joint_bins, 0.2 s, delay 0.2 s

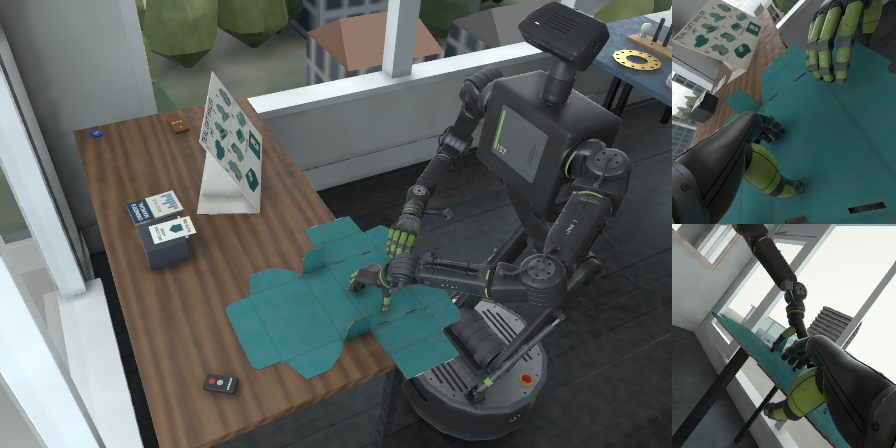R joints -17 28 -26 113 101 -12 -86, 360 -50 12, 52 50 -69, 50 48 72, 71, tips 16 2 124, 21 89 126, 4 89 126, -13 89 122, -28 91 108. L joints 71 28 -95 79 97 -40 -41, 507 34 17, 7 1 -100, -16 99 0, 77, tips 15 -1 124, 20 -94 125, 4 -91 125, -12 -92 121, -28 -94 108. Torso joints 440. Base. Camera 1064 841 1134, -36 -66 -66, -89 45 3

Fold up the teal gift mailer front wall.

126 115 145 138 88 105 166 182 128 129 128 128 128 128 128 128 128 128 128 128 128 128 128 128 128 128 128 128 128 128 195 128 128 128 128 128 128 128 128 128 128 128 128 128 128 128 128 128 128 128
